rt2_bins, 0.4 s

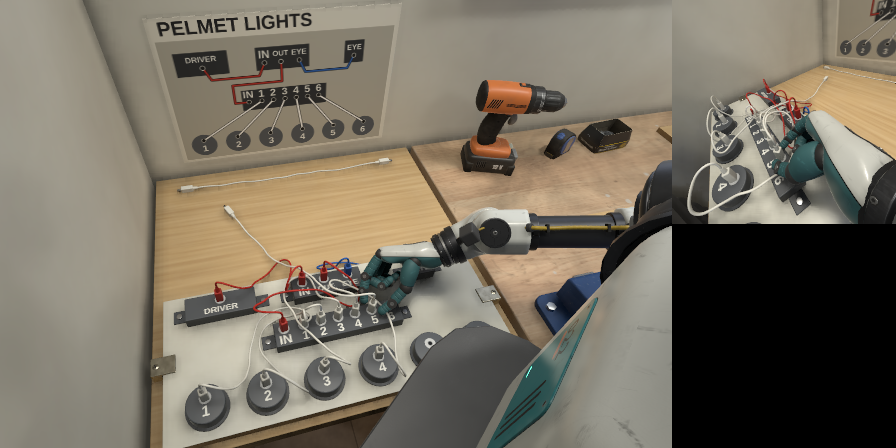R 278 -195 57, -6 77 -64, 99 11 4, 9, tips 15 30 125, 15 65 125, 6 43 74, -10 40 66, -22 39 60. Base. Camera 112 157 677, 40 -54 -74, -78 -63 4

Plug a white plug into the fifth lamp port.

0 131 113 147 111 140 137 230 128 128 128 128 128 128 128 128 128 128 128 128 128 128 128 128 128 128
